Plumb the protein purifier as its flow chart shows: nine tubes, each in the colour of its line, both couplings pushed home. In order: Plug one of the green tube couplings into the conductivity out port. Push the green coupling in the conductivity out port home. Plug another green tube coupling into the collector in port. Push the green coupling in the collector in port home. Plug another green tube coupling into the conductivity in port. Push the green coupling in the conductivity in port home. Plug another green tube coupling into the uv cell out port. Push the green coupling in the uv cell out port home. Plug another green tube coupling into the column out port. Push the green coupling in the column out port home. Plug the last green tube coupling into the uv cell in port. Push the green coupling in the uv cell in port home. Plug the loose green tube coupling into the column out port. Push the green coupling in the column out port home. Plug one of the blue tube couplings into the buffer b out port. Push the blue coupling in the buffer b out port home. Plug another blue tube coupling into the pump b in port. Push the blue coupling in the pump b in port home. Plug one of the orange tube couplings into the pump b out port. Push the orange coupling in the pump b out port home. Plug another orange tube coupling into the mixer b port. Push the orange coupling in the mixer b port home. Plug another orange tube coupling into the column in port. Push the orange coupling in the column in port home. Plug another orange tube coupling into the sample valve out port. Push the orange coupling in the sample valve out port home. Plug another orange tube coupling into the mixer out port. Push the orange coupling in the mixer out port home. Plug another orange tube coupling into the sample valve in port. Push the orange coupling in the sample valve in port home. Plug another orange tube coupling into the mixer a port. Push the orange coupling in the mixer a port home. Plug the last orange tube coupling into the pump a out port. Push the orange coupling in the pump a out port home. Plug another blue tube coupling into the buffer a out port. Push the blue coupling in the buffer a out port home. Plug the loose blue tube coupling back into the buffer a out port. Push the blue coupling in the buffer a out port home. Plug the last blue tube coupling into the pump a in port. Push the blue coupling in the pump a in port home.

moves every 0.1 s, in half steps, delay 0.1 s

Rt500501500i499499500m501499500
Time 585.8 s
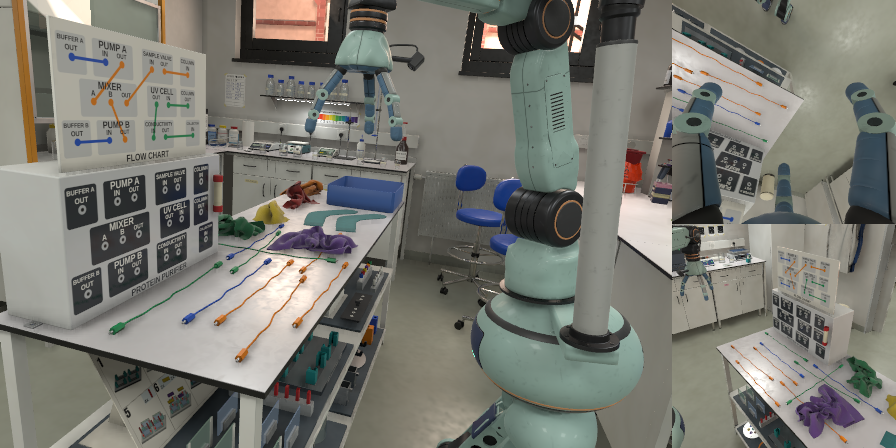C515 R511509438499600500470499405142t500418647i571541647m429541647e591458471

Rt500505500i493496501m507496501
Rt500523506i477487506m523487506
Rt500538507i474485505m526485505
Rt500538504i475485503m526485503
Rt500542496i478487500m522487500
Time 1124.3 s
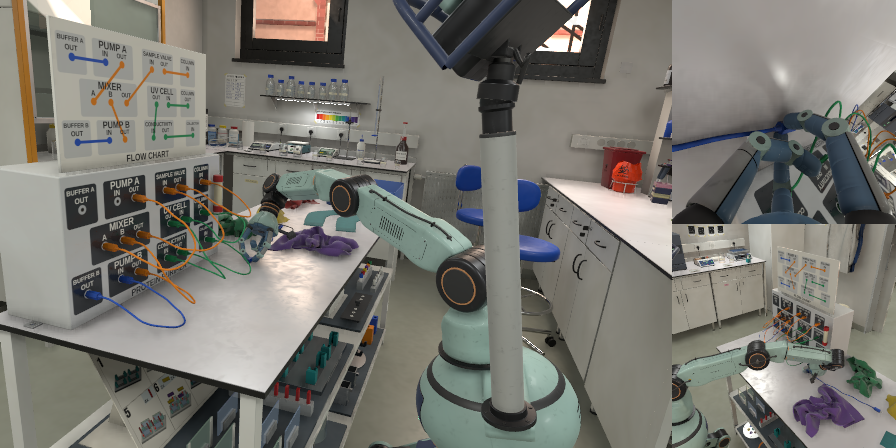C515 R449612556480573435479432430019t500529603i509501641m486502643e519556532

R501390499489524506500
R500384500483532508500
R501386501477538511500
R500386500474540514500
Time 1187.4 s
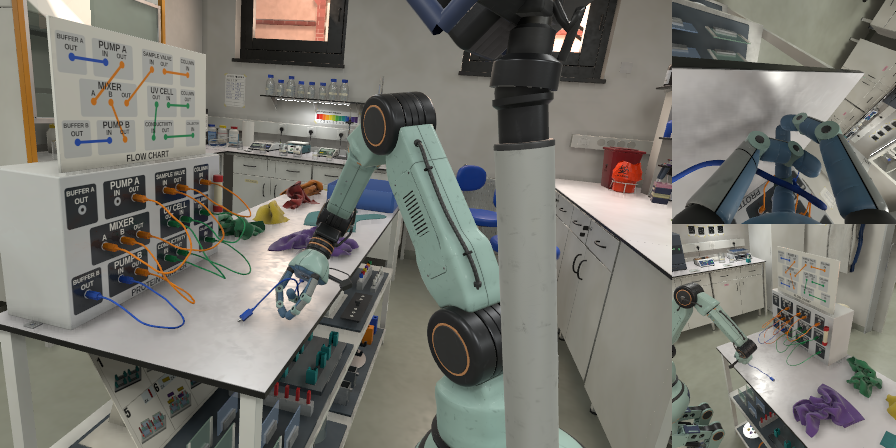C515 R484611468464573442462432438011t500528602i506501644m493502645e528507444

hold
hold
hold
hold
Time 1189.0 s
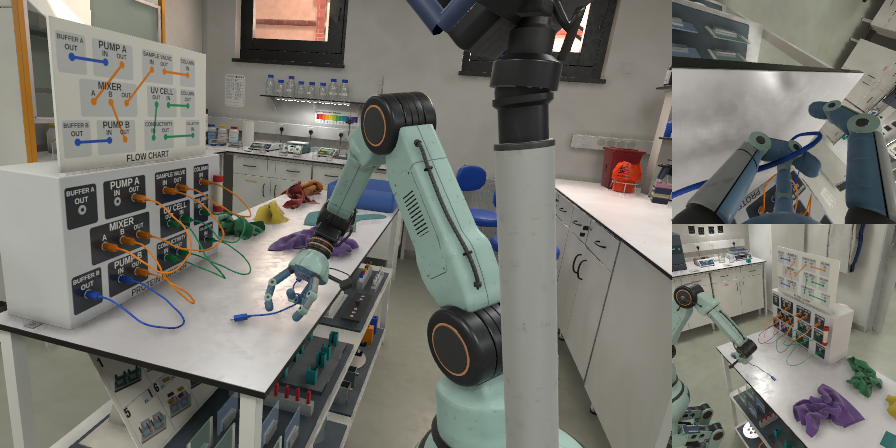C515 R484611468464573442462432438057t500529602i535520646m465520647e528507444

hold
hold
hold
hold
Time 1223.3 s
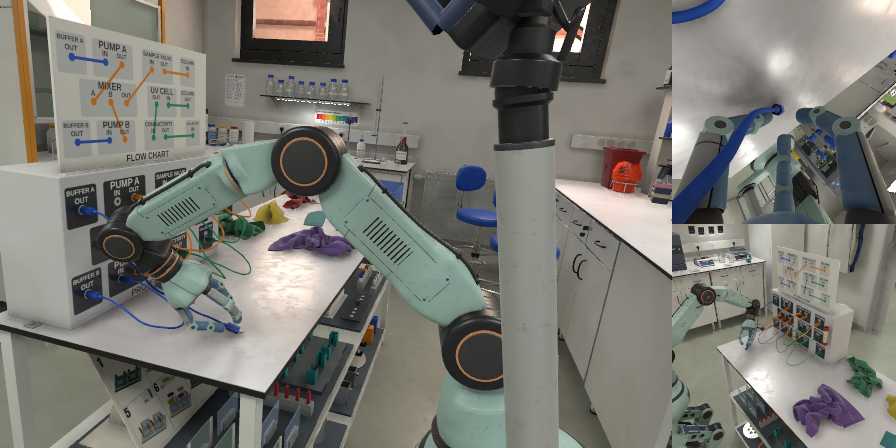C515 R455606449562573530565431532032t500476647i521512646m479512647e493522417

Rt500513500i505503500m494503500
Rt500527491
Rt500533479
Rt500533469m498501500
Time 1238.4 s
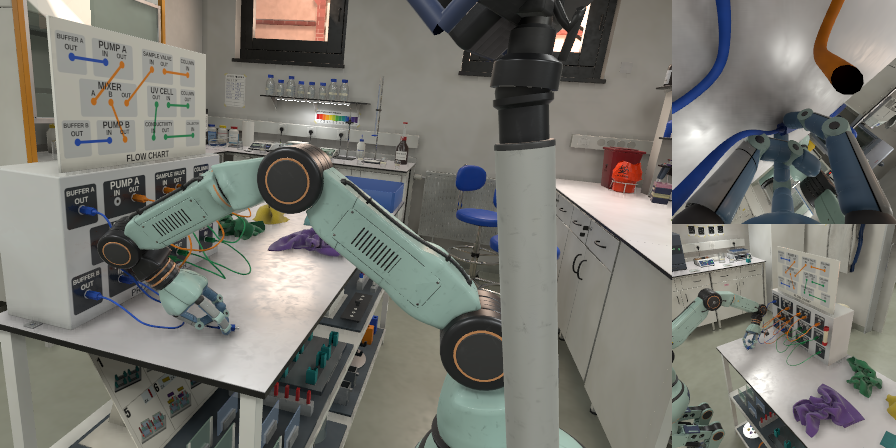C515 R453613451565573519571432521019t500528603i511502642m488503643e488530421

hold
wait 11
R510500479
R521492456
R539476442500498500500
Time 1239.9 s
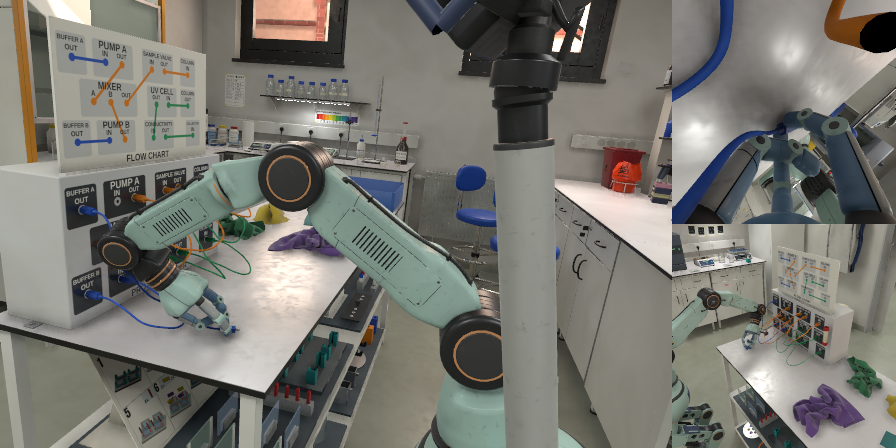C515 R454613448565573519570432521018t500528603i511501642m488502643e488529420

R548456441500494500500
R550434459501480499500
R545416478501466499500
R535408493500456497500
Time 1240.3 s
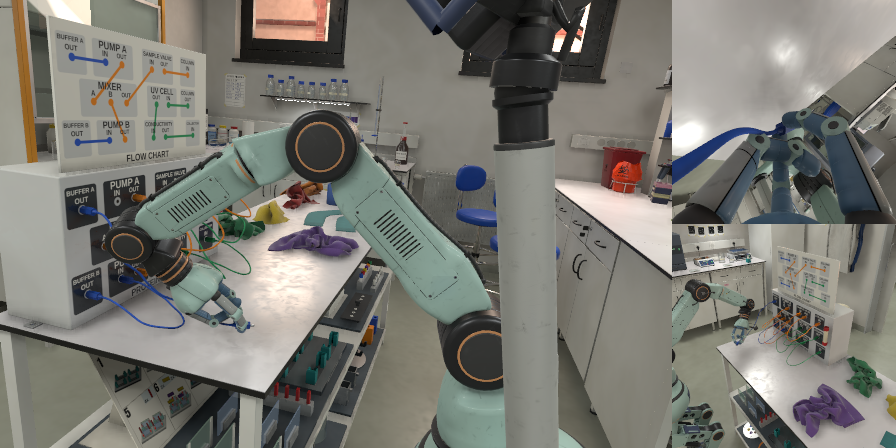C515 R464602438563573527568432528018t500528603i511500642m487501643e498517414

R527414502500454497500
R516446504500470497500
R506480503
hold
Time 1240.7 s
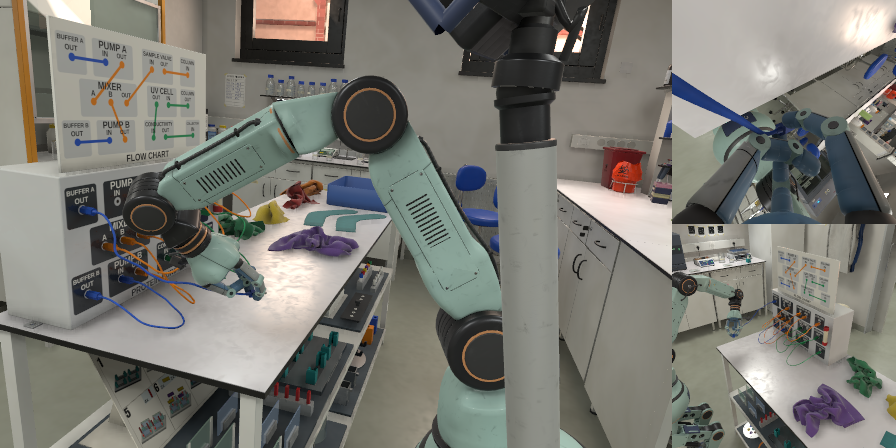C515 R469587439554573542558431544018t500528603i511500642m487501643e512505409

hold
hold
hold
hold
hold
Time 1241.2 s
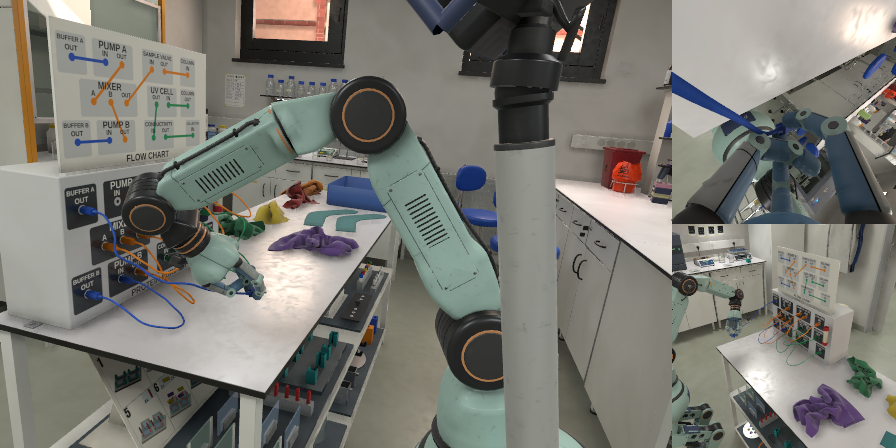C515 R469587439555572542558431544018t500528603i511500642m487501643e512505409

hold
R503466506500478500500
R504434516500456500500
R508424523500448500500
R505430528501448499500
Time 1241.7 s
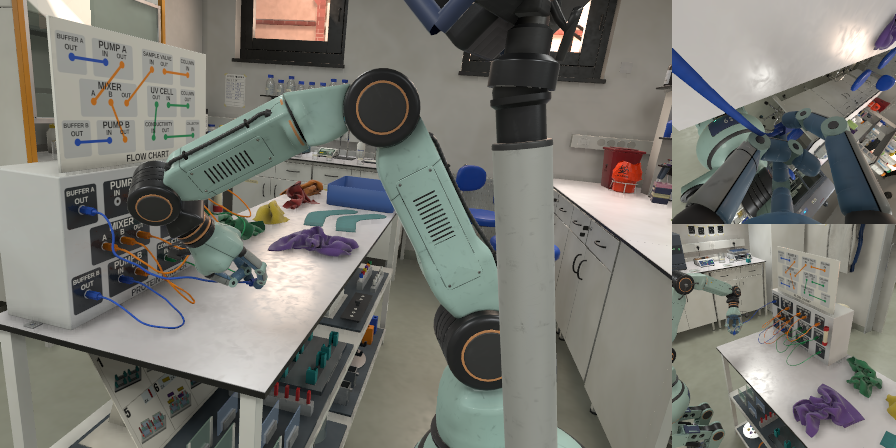C515 R469578441545572552548431555018t500528603i511500642m487501643e523499408

R497434531501446499500
R491440534503448500500
R487444535503448500500
R481448538501448499500
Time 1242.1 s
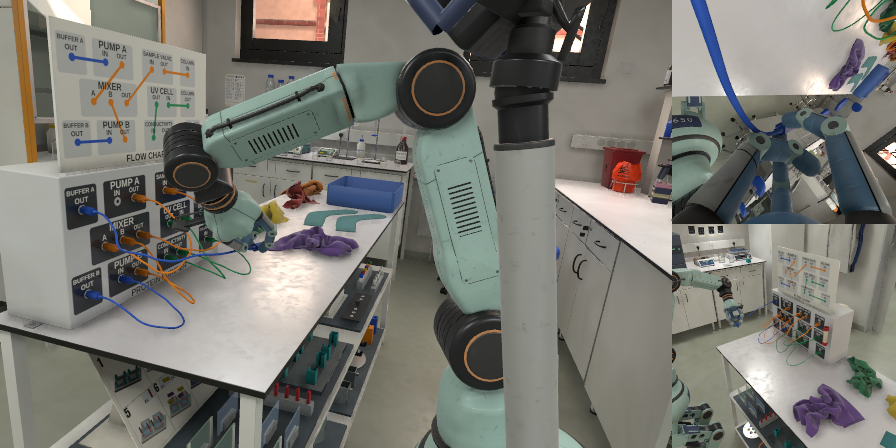C515 R468566448525572565526430567018t500528603i511500642m487501643e535494408

R474452539501448499500
R467458538501448501500
R460464537501448501500
R456470535501448501500
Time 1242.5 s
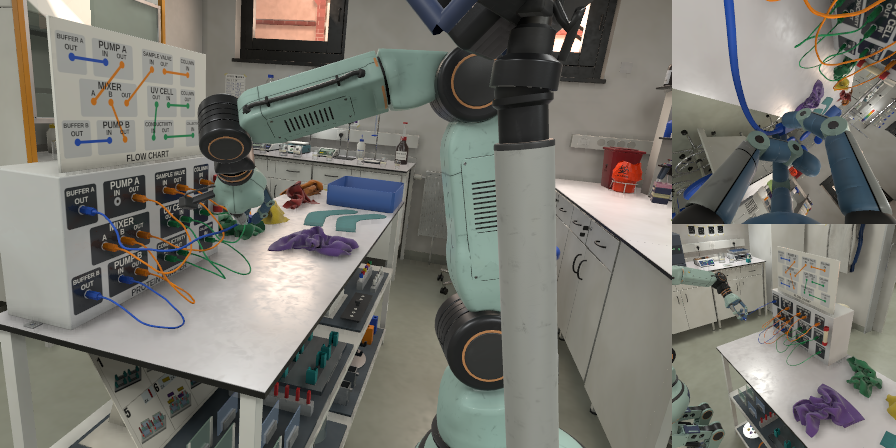C515 R462555456498571571498429571018t500528603i511500641m487501643e547491408

R449476534501448501500
R445482532501448501500
R438488528501446501500
R436492524500448503500
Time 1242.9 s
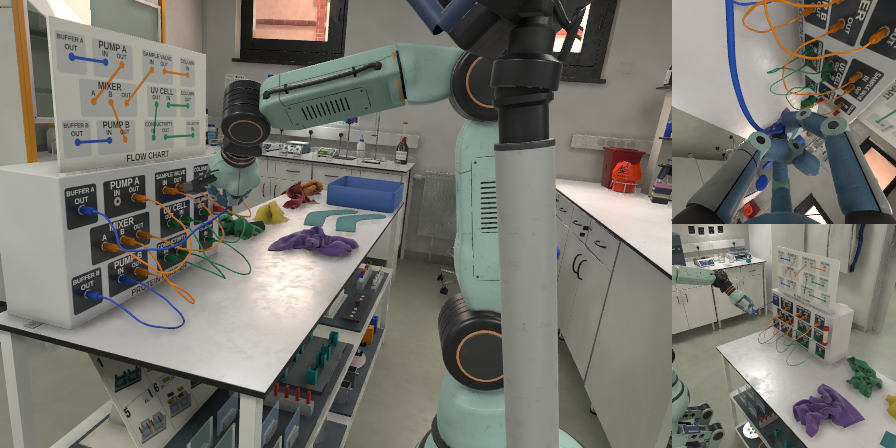C515 R451550464472570566472428564018t500528603i511500641m487501643e552491406

R433496518500450503500
R432500514500452503500
R433504512500456503500
R436508510500460503500
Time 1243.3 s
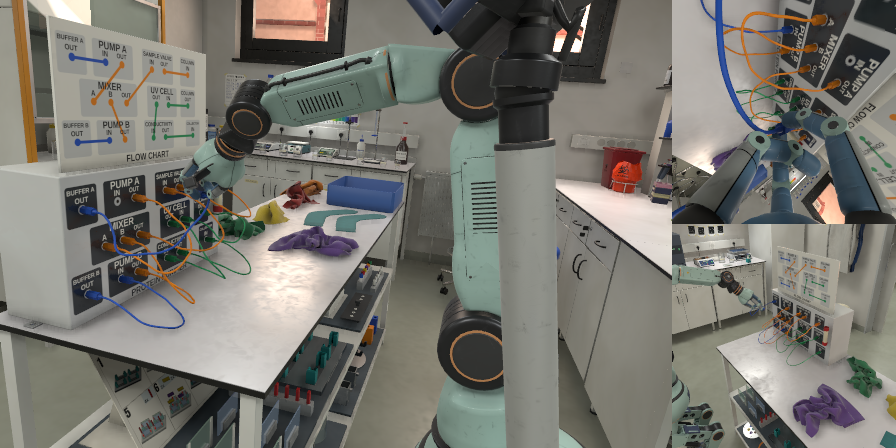C515 R436548467449569551451428548018t500528603i511500641m487501643e548491407

R439510507500462503500
R439514507500464503500
R436518507497468503500
R432520508499468501500
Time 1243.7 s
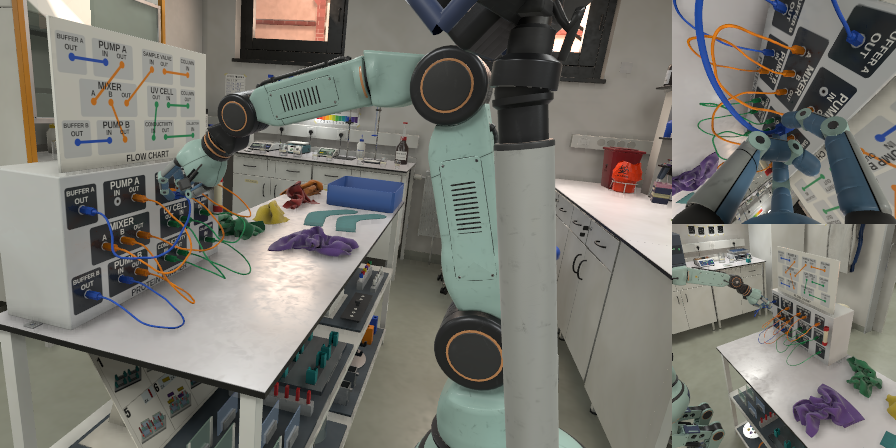C515 R422550468436568536440427532018t500528603i511500641m487501643e540493410

R429524511500468503500
R431524512500472503500
R441520514499484501500
R456514510
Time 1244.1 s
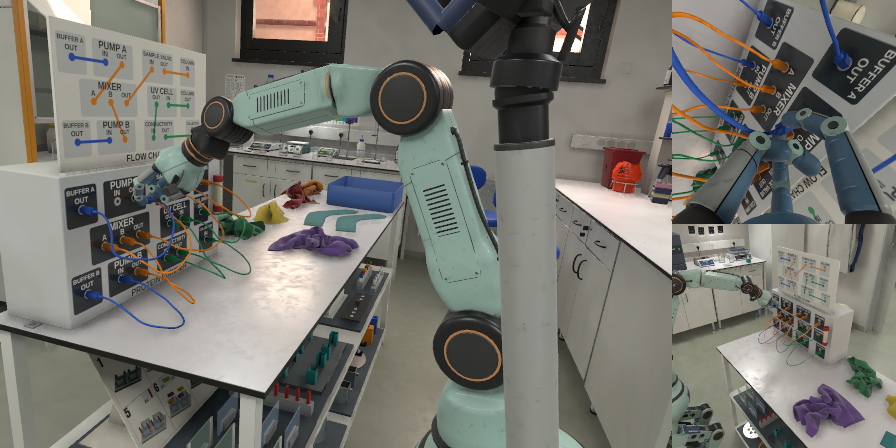C515 R407554470429568520435427518018t500528603i511500641m487501643e527498417

R477506503
R494502500
hold
hold
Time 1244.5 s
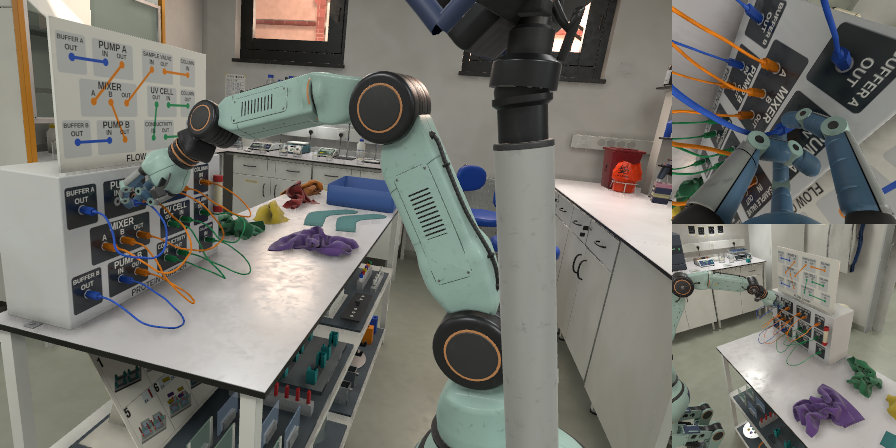C515 R401556471429568518434427517018t500528603i511500641m487501643e522501420

R497502500503502506500
R494502500504504510500
R490502501503504509500
R486500503
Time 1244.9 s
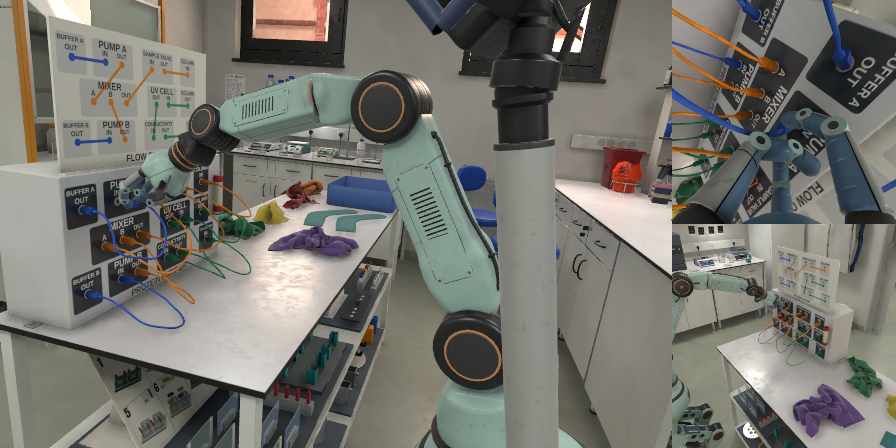C515 R401557472427565520437424517018t500528603i511500641m487501643e522501420

R482500504
R482500504
hold
R493502501
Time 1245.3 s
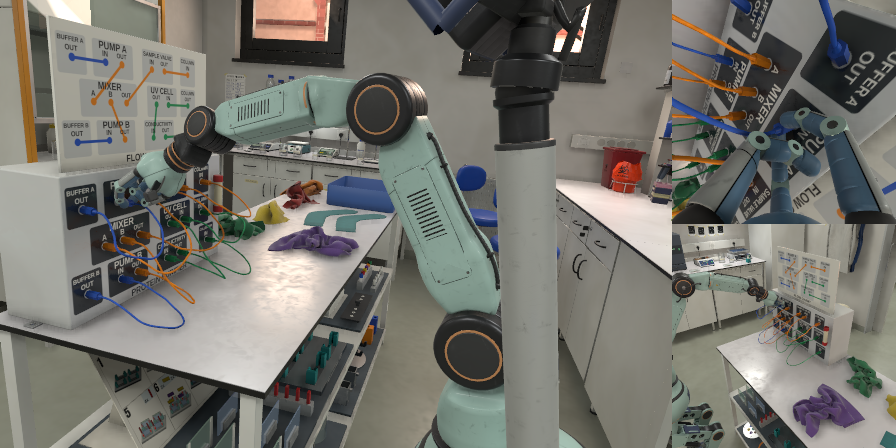C515 R398556472426564521439423518019t500528603i510497640m487499642e520502421

hold
hold
R489502503
R482502504
R482502504
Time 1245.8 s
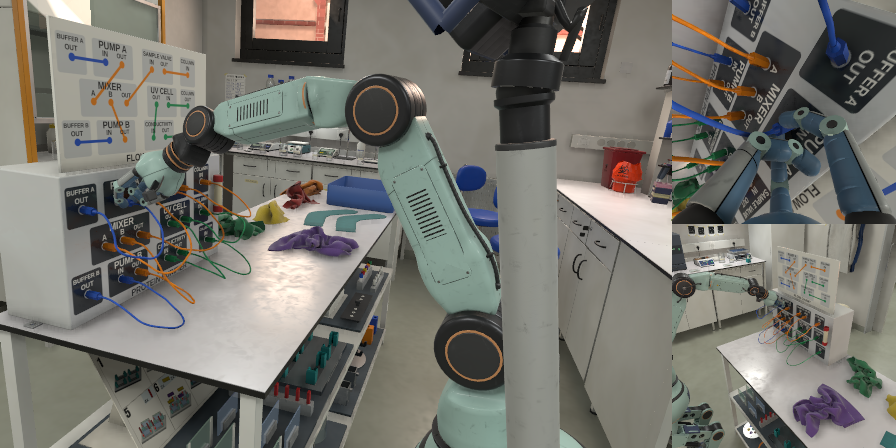C515 R397556473426564521439423518019t500528603i510496640m487498641e519503421

R484502504
R490502501
R497500500
R506500497
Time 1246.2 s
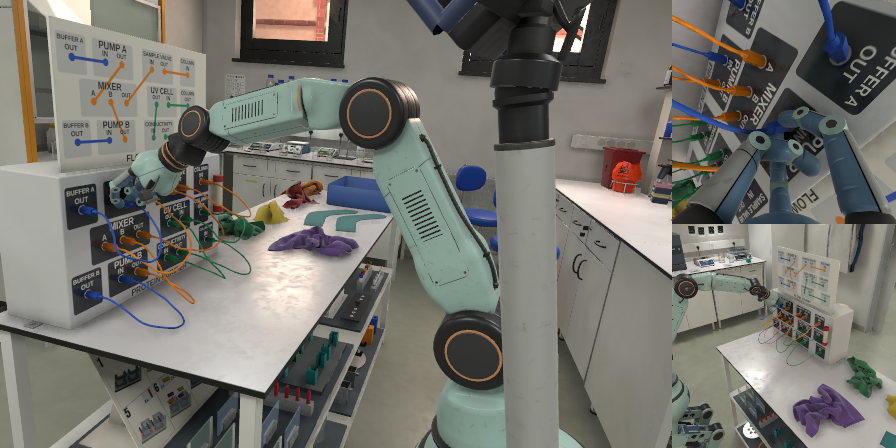C515 R395556473426564521439423518019t500528603i511496640m488496641e518504421

R510500496
R510500496
hold
hold
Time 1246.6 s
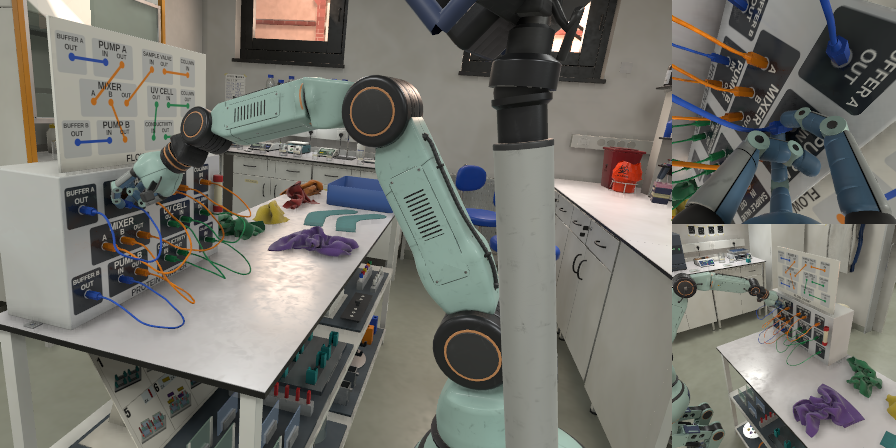C515 R397557473426564521439423518018t500528603i511498641m488498642e519503421

hold
R500500500499500493500
R503500500497500489500
R503502500
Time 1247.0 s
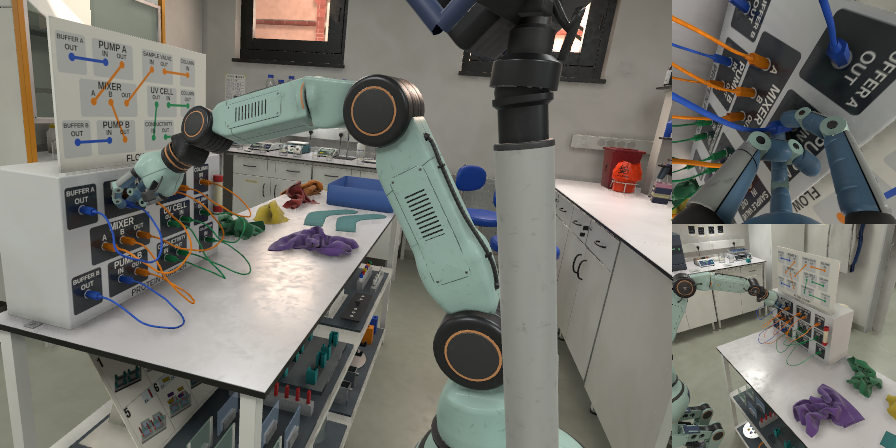C515 R397556472428566521436425518018t500528603i511498642m488499642e519503421

hold
hold
hold
R499500501499500499500
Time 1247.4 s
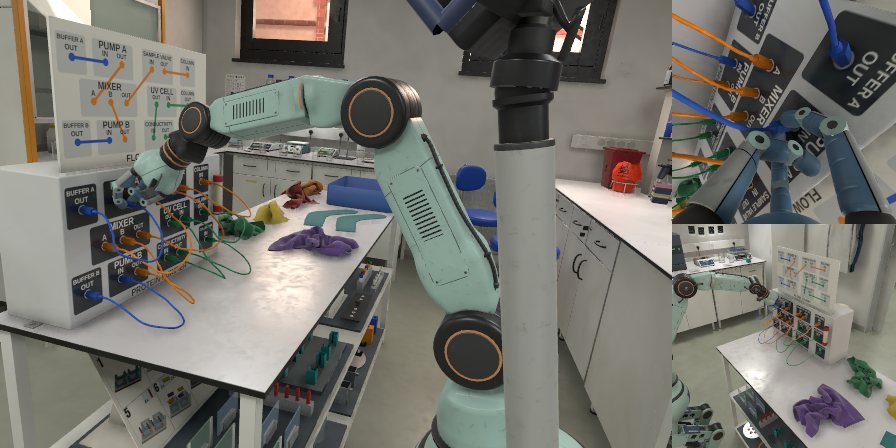C515 R397557472429567520435426519018t500528603i511498642m488499642e519503421

R494498503
R490498504
R487498504
R486498506
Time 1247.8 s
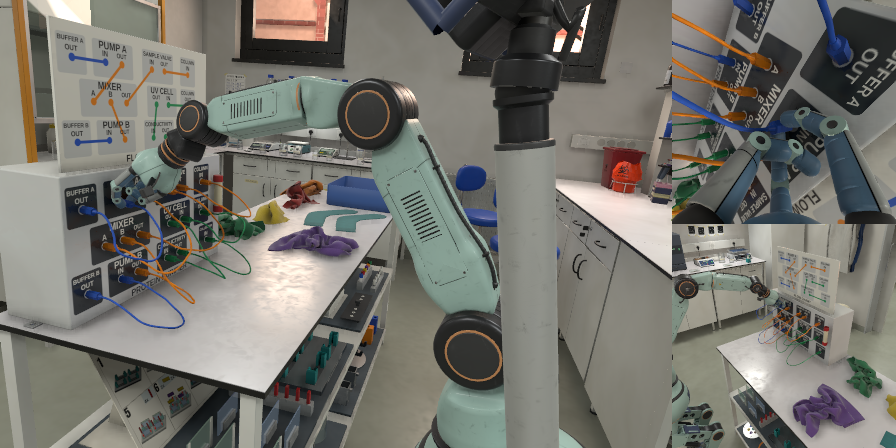C515 R396556473430568520434427519019t500528603i511497641m488498641e517504422

R484500504
R487500504
R491502503
R497502500
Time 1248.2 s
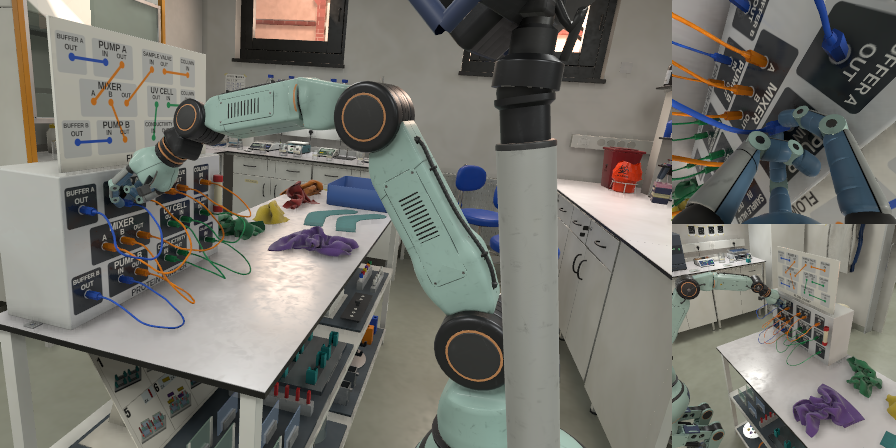C515 R395556473430568520434427519019t500528603i512495640m488496640e516505423

R503502500
R503502500
hold
hold
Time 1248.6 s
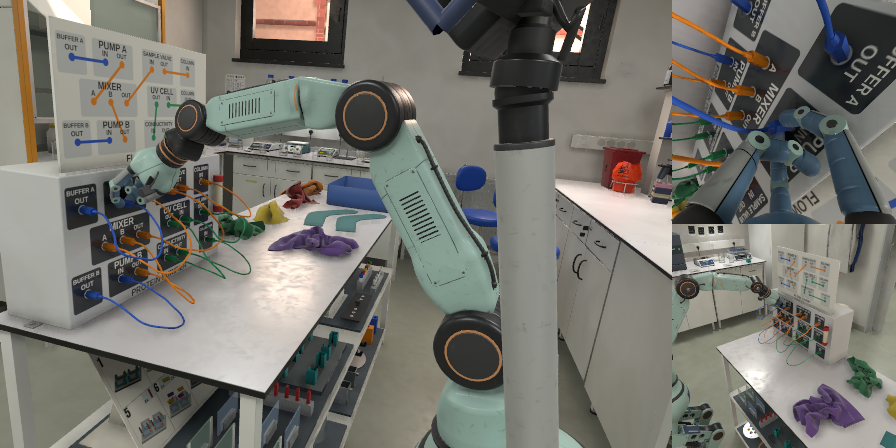C515 R396556473430568520435427519019t500528603i512496641m488497641e517504422

hold
Rt500500499i500503499m501503499
Ri510506499m490506499
Ri510506498m490506498
Rt500500501i510506498m490505498
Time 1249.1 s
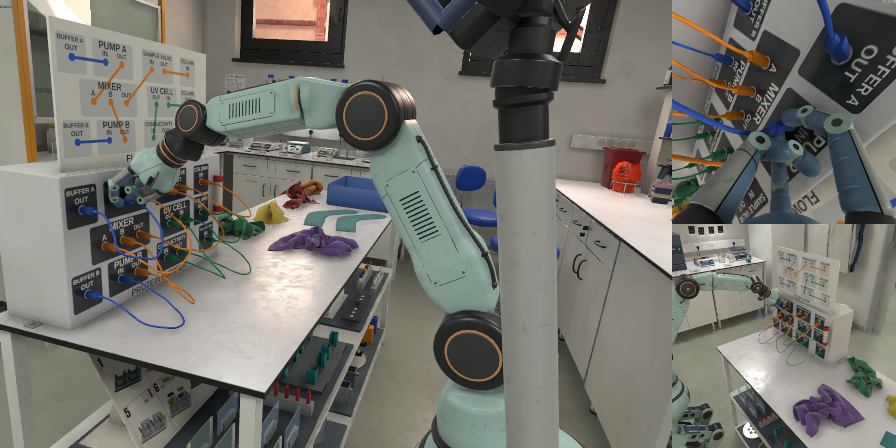C515 R396556473429568520435427519024t500528602i516500640m484501640e517504422

Rt500500501i504506504m496505504
Ri496504505m504504505
Ri491502504m508502504
Ri494502504m506502504
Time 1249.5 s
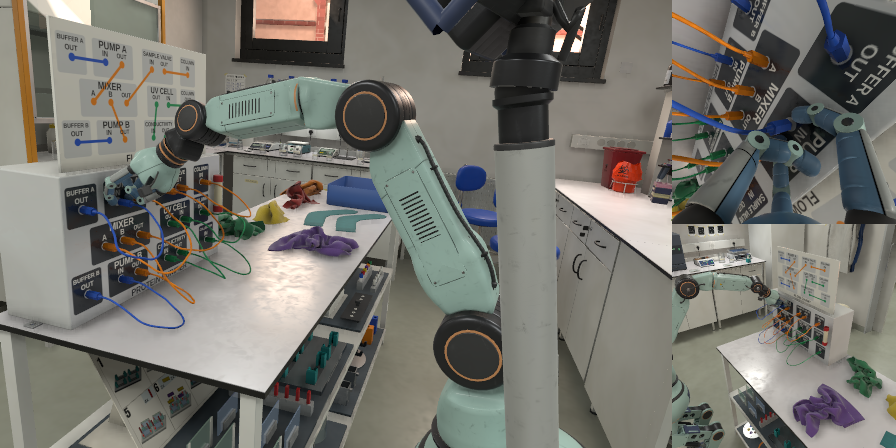C515 R396556473429568520435427519031t500528603i520507643m480506643e517505422

Rm509502503
Ri499503503m510503502
R497502500i499504503m508506503
Ri499505503m503508502
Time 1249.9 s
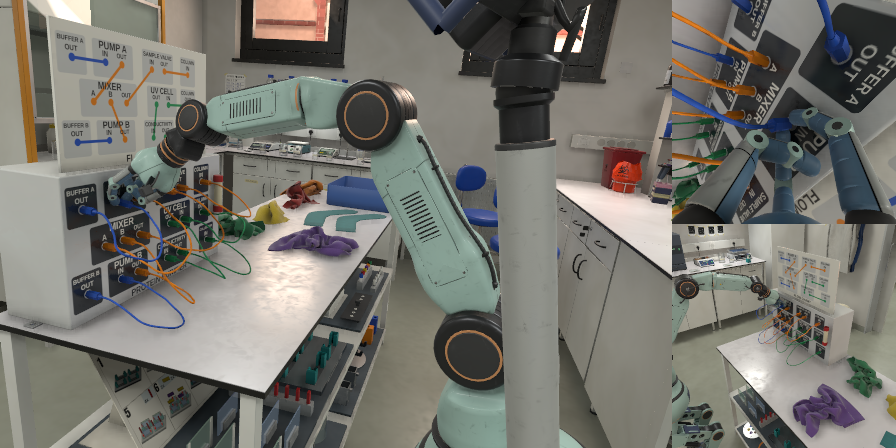C515 R396556473430568520435427519023t500528603i516506646m488506647e517504422

Ri499507502m498510501
Ri499507500m494511498
Ri499508499m492511499
R496496501i501504499m495507500
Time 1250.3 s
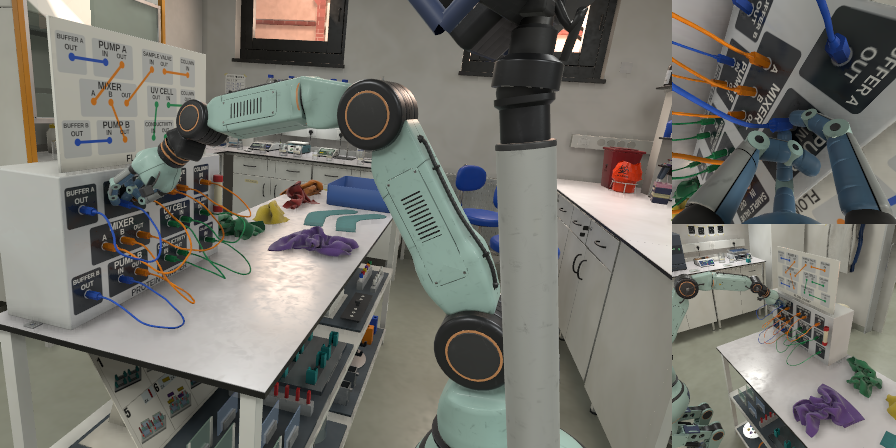C515 R396556473430568520434427519025t500528603i514508646m486510645e517504422

R503474500i501501501m500501502
R510452499t500499501i502499502m501498503
R516454496499506504500t500497501i503500501m500499502
R520472494496514507500t500484517i508503500m494502500
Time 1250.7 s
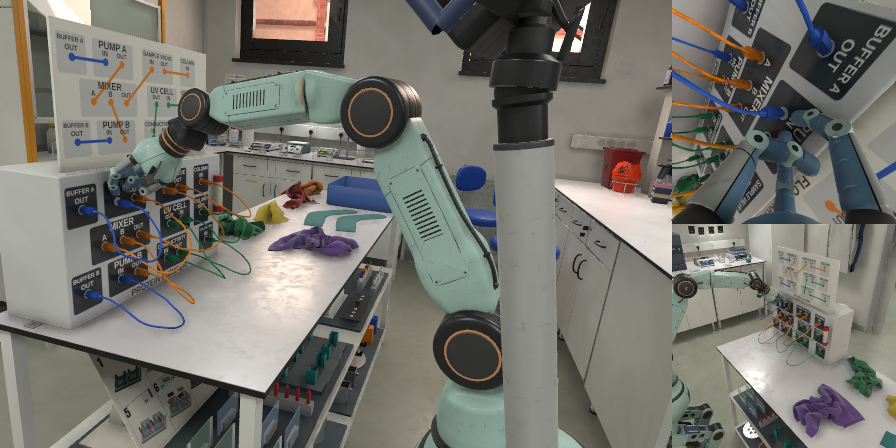C515 R398550473429568520435426519026t500528603i516509647m485510647e519503421

R521482493490528516500t500471531i507504500
R520484492484538527500t500470530i504502499
R518486493480540534500t500470523
R518488496479538535500t500478513i499500500m499500500
